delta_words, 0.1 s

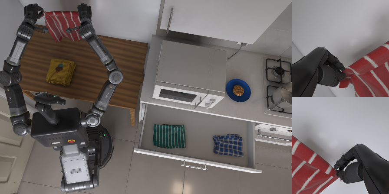R -336 1069 941, -14 72 68, -15 -70 70, 0, tips 12 39 124, 24 49 125, 5 55 126, -10 43 56, -22 42 51. L -589 1068 929, 3 72 69, -3 70 -72, 0, tips 14 -38 124, 21 -53 126, 3 -52 126, -13 -47 122, -28 -49 109. Base. Camera 2441, 5 94 34, 100 -5 0

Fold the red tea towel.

R left 1 down 1 away 1 tipaway 0t508538480i495482491m500481489r500500500l500500500 L left 1 down 1 away 1 tipaway 0t506462480i499522489m502511493r500500500l500500500 B457480437
